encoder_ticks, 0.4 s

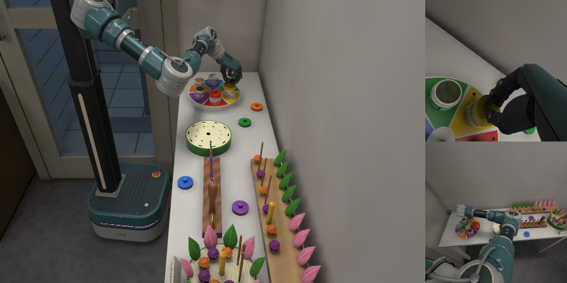R joints 62 22 -85 106 27 -82 77, 513 63 99, 0 0 -100, 99 13 0, 7, tips 15 35 124, 24 54 125, 6 58 125, -10 43 56, -22 42 50. Torso joints 748. Base. Camera 560 -1229 841, -7 76 -64, 99 10 2
2751,2304,1083,3248,2361,1117,2919,7,15,35,124,24,54,125,6,58,125,-10,43,56,-22,42,50,748,0,0,2048

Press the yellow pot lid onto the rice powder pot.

2742,2304,1078,3241,2350,1127,2920,0,14,44,121,23,52,124,6,54,123,-10,43,55,-22,42,50,748,0,0,2048
